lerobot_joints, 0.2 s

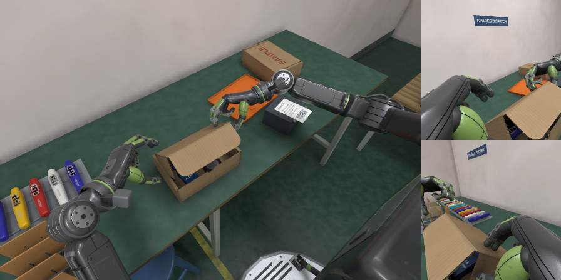R joints 46 36 -45 87 107 -48 -9, 523 -44 904, -23 74 -64, 79 52 32, 40, tips 15 15 124, 24 69 125, 6 72 126, -9 41 64, -21 39 58. L joints 24 32 4 103 86 -74 -6, 498 197 959, 6 -69 -72, -80 40 -44, 75, tips 15 -2 125, 24 -92 126, 7 -92 125, -10 -40 66, -21 -40 59. Torso joints 359. Base. Camera 136 282 1445, 52 -37 -77, -61 -79 -3
{"right_j1.pos": 45.8, "right_j2.pos": 35.8, "right_j3.pos": -44.9, "right_j4.pos": 86.6, "right_j5.pos": 107.2, "right_j6.pos": -48.1, "right_j7.pos": -8.6, "right_grip.pos": 42, "right_thumb_x.pos": 14.5, "right_thumb_y.pos": 15.2, "right_thumb_z.pos": 123.9, "right_index_x.pos": 23.6, "right_index_y.pos": 69.0, "right_index_z.pos": 125.5, "right_middle_x.pos": 6.5, "right_middle_y.pos": 71.7, "right_middle_z.pos": 126.3, "right_ring_x.pos": -9.5, "right_ring_y.pos": 40.8, "right_ring_z.pos": 64.2, "right_little_x.pos": -21.3, "right_little_y.pos": 39.4, "right_little_z.pos": 58.1, "left_j1.pos": 24.1, "left_j2.pos": 32.3, "left_j3.pos": 4.2, "left_j4.pos": 103.5, "left_j5.pos": 85.9, "left_j6.pos": -73.7, "left_j7.pos": -6.2, "left_grip.pos": 78, "left_thumb_x.pos": 14.8, "left_thumb_y.pos": -1.8, "left_thumb_z.pos": 124.7, "left_index_x.pos": 23.6, "left_index_y.pos": -91.8, "left_index_z.pos": 125.7, "left_middle_x.pos": 6.6, "left_middle_y.pos": -91.7, "left_middle_z.pos": 125.5, "left_ring_x.pos": -9.5, "left_ring_y.pos": -40.0, "left_ring_z.pos": 65.6, "left_little_x.pos": -21.5, "left_little_y.pos": -39.6, "left_little_z.pos": 59.0, "t1.pos": 359.1, "forward.pos": 0.0, "left.pos": 0.0, "turn_left.pos": 0.0}

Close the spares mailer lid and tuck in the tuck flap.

{"right_j1.pos": 50.0, "right_j2.pos": 37.1, "right_j3.pos": -48.8, "right_j4.pos": 88.4, "right_j5.pos": 101.3, "right_j6.pos": -49.4, "right_j7.pos": -1.8, "right_grip.pos": 39, "right_thumb_x.pos": 14.9, "right_thumb_y.pos": 15.6, "right_thumb_z.pos": 123.9, "right_index_x.pos": 23.6, "right_index_y.pos": 69.3, "right_index_z.pos": 125.3, "right_middle_x.pos": 6.0, "right_middle_y.pos": 68.0, "right_middle_z.pos": 125.5, "right_ring_x.pos": -9.5, "right_ring_y.pos": 40.8, "right_ring_z.pos": 63.7, "right_little_x.pos": -21.1, "right_little_y.pos": 39.8, "right_little_z.pos": 58.1, "left_j1.pos": 24.3, "left_j2.pos": 34.2, "left_j3.pos": -3.8, "left_j4.pos": 121.6, "left_j5.pos": 63.1, "left_j6.pos": -71.0, "left_j7.pos": 11.6, "left_grip.pos": 78, "left_thumb_x.pos": 14.9, "left_thumb_y.pos": -1.7, "left_thumb_z.pos": 124.7, "left_index_x.pos": 23.6, "left_index_y.pos": -91.9, "left_index_z.pos": 125.9, "left_middle_x.pos": 6.5, "left_middle_y.pos": -91.9, "left_middle_z.pos": 125.4, "left_ring_x.pos": -9.5, "left_ring_y.pos": -39.9, "left_ring_z.pos": 66.0, "left_little_x.pos": -21.4, "left_little_y.pos": -38.6, "left_little_z.pos": 59.7, "t1.pos": 359.1, "forward.pos": 0.0, "left.pos": 0.0, "turn_left.pos": 0.0}
